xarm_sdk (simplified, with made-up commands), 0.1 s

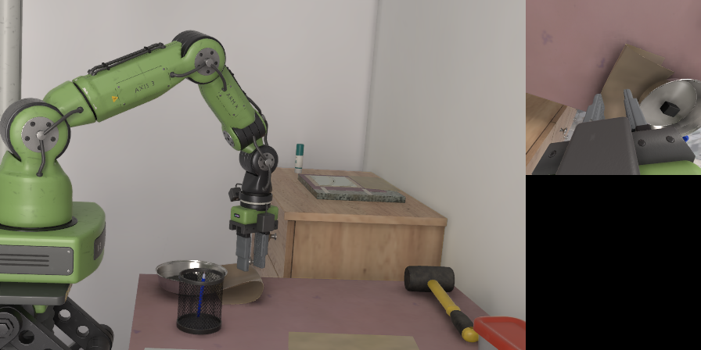R 435 188 60, 0 0 -100, -82 -57 0, 35. Camera 247 -1250 493, 14 98 -17, 99 -13 7
arm.set_servo_cartesian([435.0, 188.3, 59.9, 180.0, 0.1, -55.5])
arm.set_gripper_position(319)

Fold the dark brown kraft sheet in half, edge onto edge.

arm.set_servo_cartesian([438.1, 188.6, 61.5, 179.9, 0.1, -45.5])
arm.set_gripper_position(680)
